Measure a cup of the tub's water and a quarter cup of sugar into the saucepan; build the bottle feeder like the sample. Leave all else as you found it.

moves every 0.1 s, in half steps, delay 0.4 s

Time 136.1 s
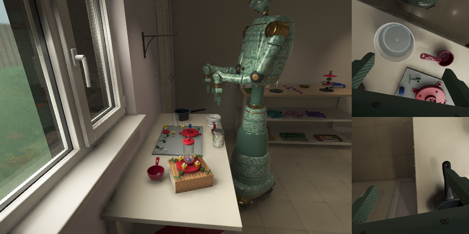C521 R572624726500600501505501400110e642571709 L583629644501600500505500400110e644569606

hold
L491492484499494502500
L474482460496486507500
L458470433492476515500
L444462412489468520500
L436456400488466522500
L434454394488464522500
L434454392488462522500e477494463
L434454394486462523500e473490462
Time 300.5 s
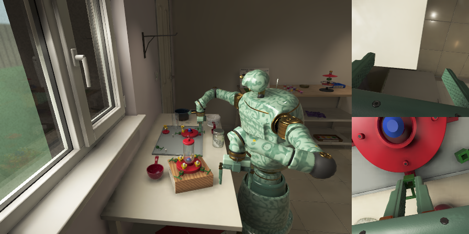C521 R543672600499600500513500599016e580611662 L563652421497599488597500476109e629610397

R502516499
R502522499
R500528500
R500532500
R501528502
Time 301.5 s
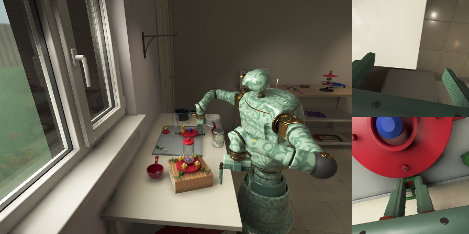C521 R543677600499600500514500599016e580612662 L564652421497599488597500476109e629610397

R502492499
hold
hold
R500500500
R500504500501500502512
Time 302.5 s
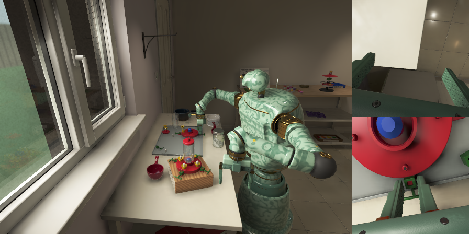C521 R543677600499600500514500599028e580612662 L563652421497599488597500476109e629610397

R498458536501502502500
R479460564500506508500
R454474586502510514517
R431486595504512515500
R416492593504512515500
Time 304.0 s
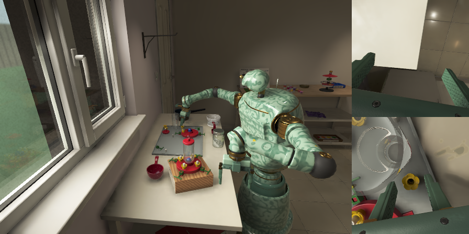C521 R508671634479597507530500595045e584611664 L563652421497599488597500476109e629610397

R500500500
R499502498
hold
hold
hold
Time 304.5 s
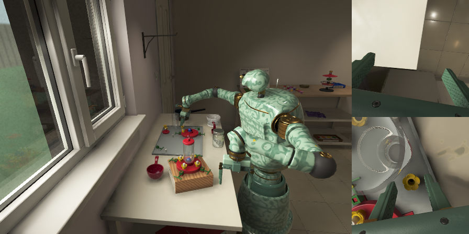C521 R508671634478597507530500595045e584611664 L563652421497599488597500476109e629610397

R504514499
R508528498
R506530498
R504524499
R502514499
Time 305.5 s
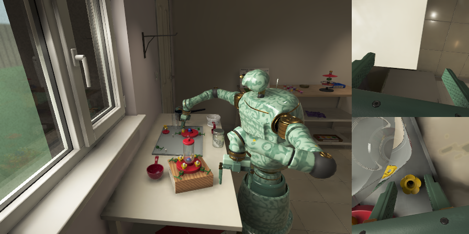C521 R509678633478597507530500595045e583612664 L563652421497599488597500476109e629610397

R502472499
R499444496500500500490
R499416484
R501400468
R514402446500498500500
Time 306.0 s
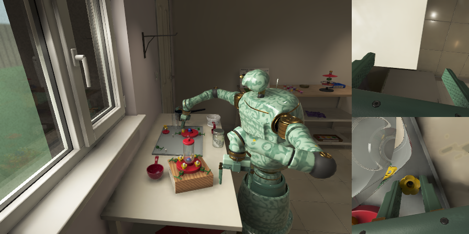C521 R509678633478597507530500595030e583612663 L563652421497599488597500476109e629610397

R532416429
R553442416499498498500
R568466410499496498500
R580494415
R587520425499496498500e495492497
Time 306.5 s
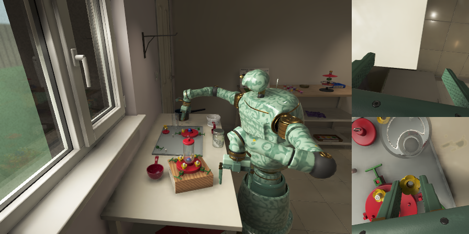C521 R510654624477597507529500596030e582609663 L563652421497599488597500476109e629610397

R578554446499496498500
R564578469
R536584488
R510572499
R499542504
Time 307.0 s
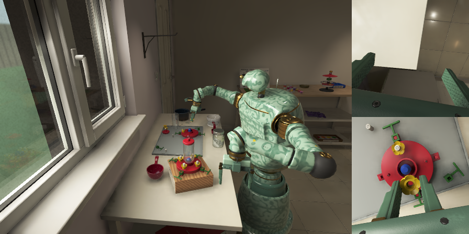C521 R529651603477597506526500596030e579606661 L563652421497599488597500476109e629610397

hold
R502500501
hold
R500500500
R500504500
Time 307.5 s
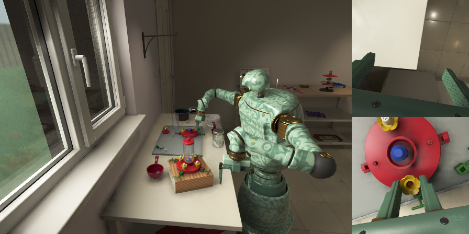C521 R535668601478597506526500597030e580610662 L563652421497599488597500476109e629610397

R502510499
R502514499
R500516500
R500520500
R502524499
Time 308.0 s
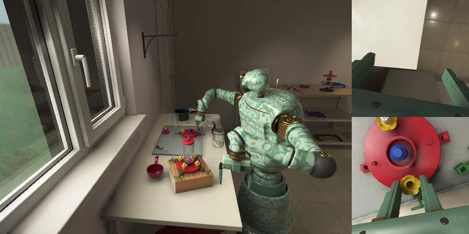C521 R535669601477597506526500597030e581610662 L563652421497599488597500476109e629610397

R500522500
R500526500
R500528500
R500526500
R502510499
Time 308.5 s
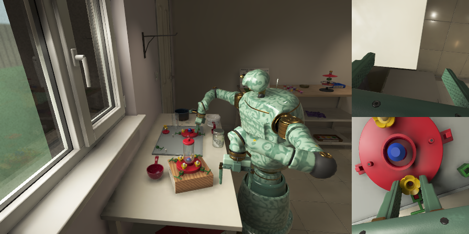C521 R535673601476597506526500597030e580611662 L563652421497599488597500476109e629610397

R502496499
R502492499
hold
hold
hold
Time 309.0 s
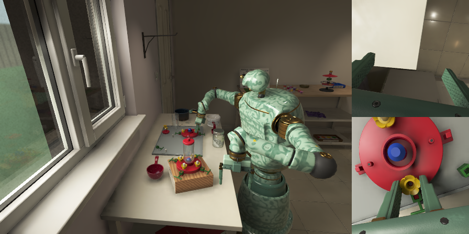C521 R535673601477597506526500597030e580611662 L563652421497599488597500476109e629610397

R500500500
R500502500501500502510
hold
hold
hold
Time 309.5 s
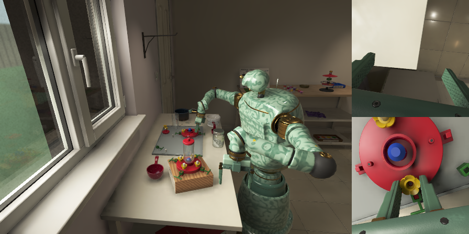C521 R535672601478597506526500597030e580611662 L563652421497599488597500476109e629610397

R501496502
R497472505
R486448508
R452442506500502500500
R417448501500504500500
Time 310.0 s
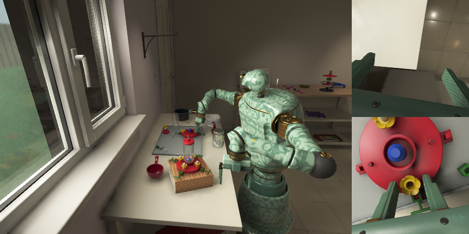C521 R535672601477597506526500597040e580611662 L563652421497599488597500476109e629610397

R396464486501506502500e437482462
R388476472501506504493
R387484460502506506500
R390492450502508506500
R394498443502508506500
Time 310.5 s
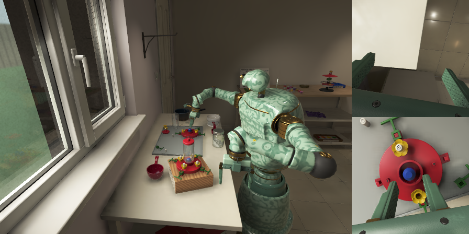C521 R522660602477597506528500596040e576609660 L563652421497599488597500476109e629610397

R395502438502506506500
R399506431502506506500
R404508426502506506500
R410512420502506506500e451506385
R417520413502506506500e457508373
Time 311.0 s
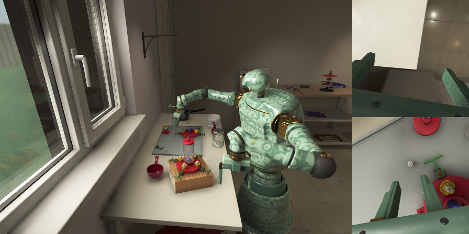C521 R495657591475596509534500594033e556606642 L563652421497599488597500476109e629610397

R428528408502506506500
R442536406500506506500
R467546420
R489552441501502504500
R499536469
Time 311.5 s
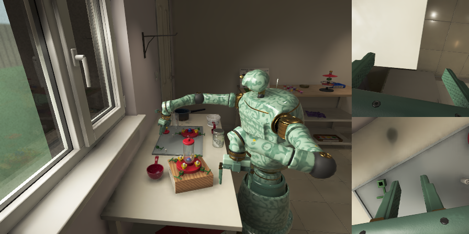C521 R468661569473596512540499592033e540608611 L563652421497599488597500476109e629610397

R501514489
hold
R500500500
hold
hold
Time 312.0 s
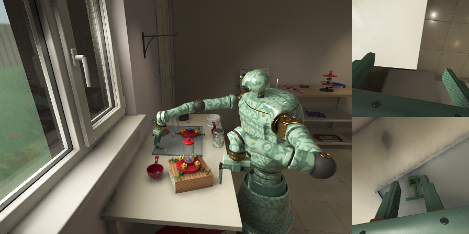C521 R462671553472595513542500591033e538614586 L563652421497599488597500475109e629610397

R507514502
R509526504
R507528502
R502522501
R502514499
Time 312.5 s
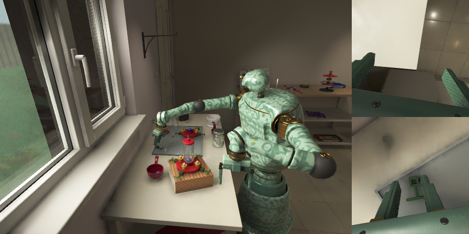C521 R462671553472595513542500591033e538615585 L563652421497599488597500476109e629610397

R502506499500500500476
hold
hold
hold
R501494502
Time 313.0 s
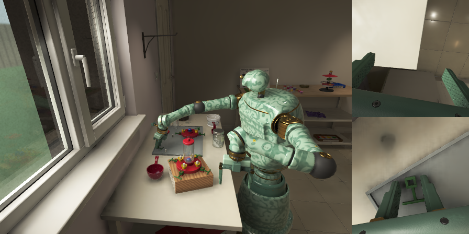C521 R463678553472595513542500591033e539618587 L563652421497599488597500476109e629610397

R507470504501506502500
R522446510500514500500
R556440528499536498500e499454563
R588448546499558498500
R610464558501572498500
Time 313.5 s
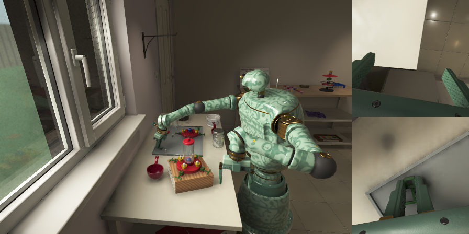C521 R464677554472595514543500590016e539618587 L563652421497599488597500476109e629610397

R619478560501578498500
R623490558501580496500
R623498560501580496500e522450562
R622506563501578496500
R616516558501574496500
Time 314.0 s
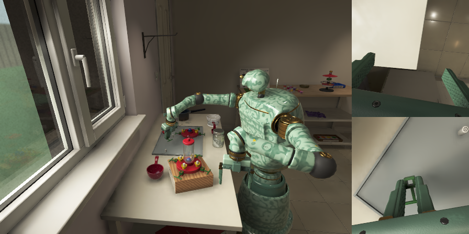C521 R483664563479595524578502563017e539607605 L563652421497599488597500476109e629610397

R591530549501558496500
R561538539501540498500
R531528522501520498500
hold
hold
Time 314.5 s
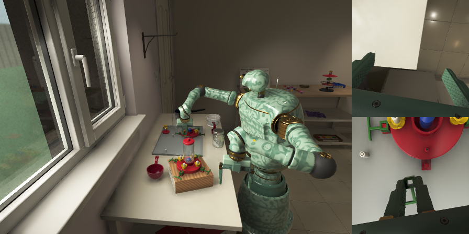C521 R514666579499595531600501499016e545596623 L563652421497599488597500476109e629610397

R500500500
hold
R502506499
R504512499500498500500
R502516499
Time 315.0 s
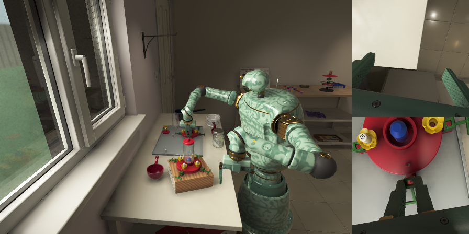C521 R520671583504595532599500486016e547597627 L563652421497599488597500476109e629610397

R500516500
R500522500
R502528499
R500530500
R501528502
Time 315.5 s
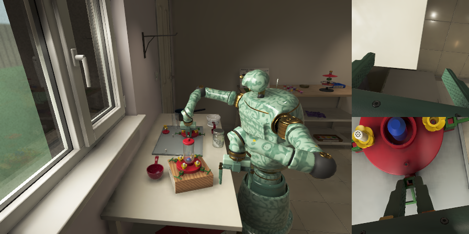C521 R520674582504595532599500487016e547599627 L563652421497599488597500476109e629610397

R501524502
R501522502
R501508502
R501494502
R501492502
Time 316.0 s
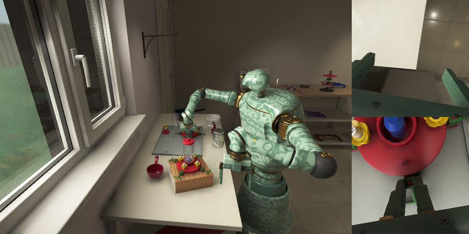C521 R520677582503594533599501487016e546601626 L564652421497599488597500475109e629610397

R502492501
hold
hold
hold
hold
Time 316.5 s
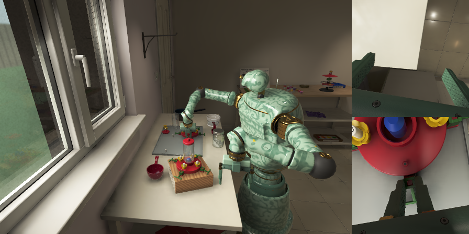C521 R520676582504595531599500487016e547601627 L563652421497599488597500476109e629610397

R500500500
R500502500500500500512
R502502499
hold
hold
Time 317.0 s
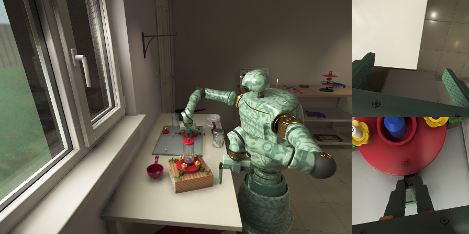C521 R520676582504595531599500487016e547601627 L563652421497599488597500476109e629610397

R499496498
R496480485498502501500
R488464466494504502500
R469464442488510503500
R448474426485516504500
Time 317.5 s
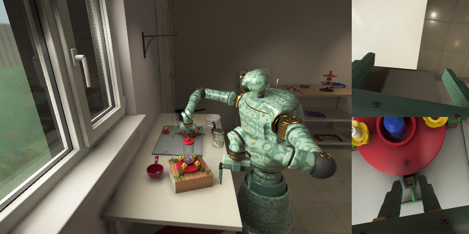C521 R520676582504595531599500487028e547601627 L563652421497599488597500476109e629610397

R433484417481518505500
R425490413477520509500
R419494415477522509500
R416498418477522509500
R413502421476520509500
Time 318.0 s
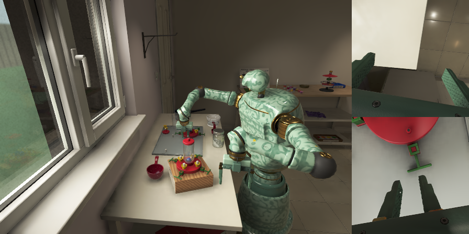C521 R511669569504597522598501479028e544598619 L563652421497599488597500476109e629610397

R413504429476520511500
R419510444480518510500
R435516460485514506500
R461514480491508505500
hold
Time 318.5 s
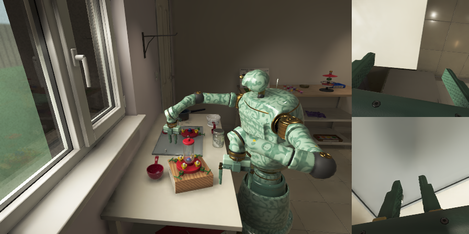C521 R489668547500600501592500460028e539604600 L563652421497599488597500476109e629610397

hold
hold
hold
hold
hold
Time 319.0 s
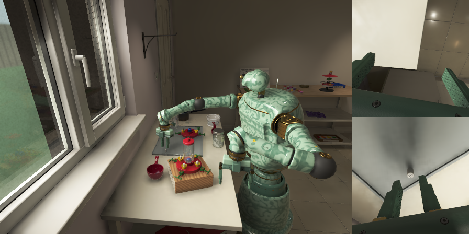C521 R478671540497600493588499452028e538610586 L563652421497599488597500475109e629610397

hold
hold
R505512503
R507524504
R507526504
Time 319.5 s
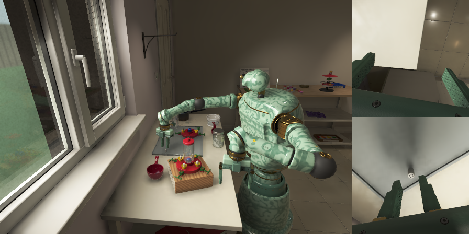C521 R478671540496600493588500452028e538610586 L563652421497599488597500476109e629610397

R502520501
R502512499
R502506499500500500479
hold
hold
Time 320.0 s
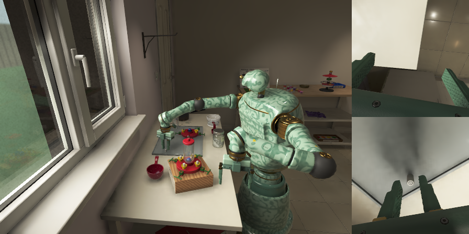C521 R479676540496600493588500452028e538612588 L563652421497599488597500476109e629610397

hold
R502494501
R504472505500498500500e500476508
R510446514500496500500
R532434539500490500500
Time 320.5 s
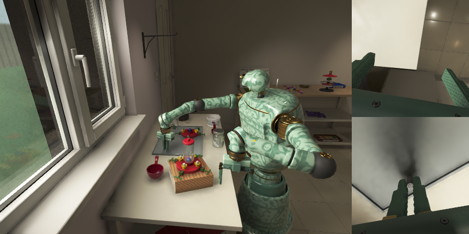C521 R479677540496600493588500452010e538613588 L563652421497599488597500476109e629610397

R554440566500484500500
R569454582500480500500
R579466588501478498500
R582478591501476498500
R585486592501476498500
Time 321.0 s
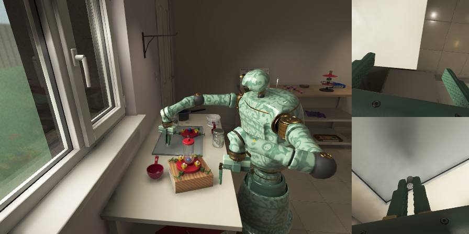C521 R482668544496600493590501456010e538606596 L563652421497599488597500476109e629610397

R585490592501476498500
R585492592499476498500
R587496592499476498500
R587502592501474498500
R585508588501476498500
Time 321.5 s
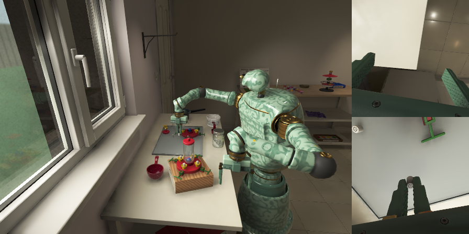C521 R502660567496600492597501475010e548601629 L563652421497599488597500476109e629610397

R582514583501478498500
R566524564501482498500
R548532543501486498500
R525524522
R509510508500498500500
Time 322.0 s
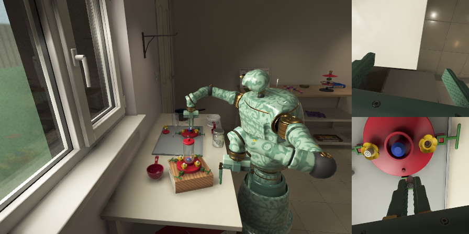C521 R525660591499600491600501497010e568604654 L563652421497599488597500476109e629610397

hold
hold
R501506502
R501512502
R502516501
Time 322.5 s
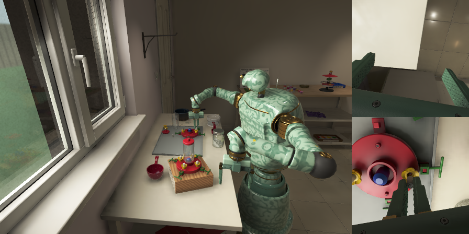C521 R535665601501600492600500507010e580608662 L563652421497599488597500476109e629610397

R502518501
R500520500
R500522500
R501522502
R501528502
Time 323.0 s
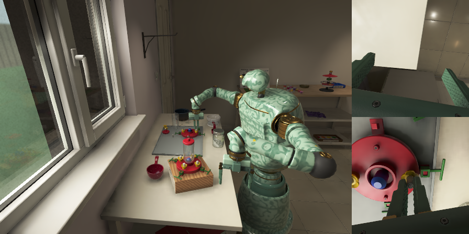C521 R535668601500600492600500507010e580608662 L563652421497599488597500476109e629610397

hold
R501526502
R501512502
R501498502
R501494502
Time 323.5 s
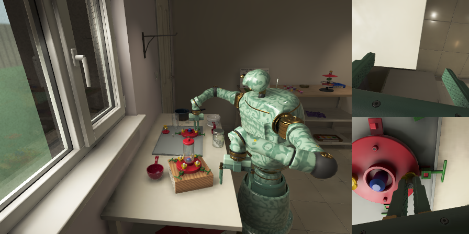C521 R535669601499600492600501507010e580609662 L564652421497599488597500476109e629610397

hold
R502494499
hold
hold
hold
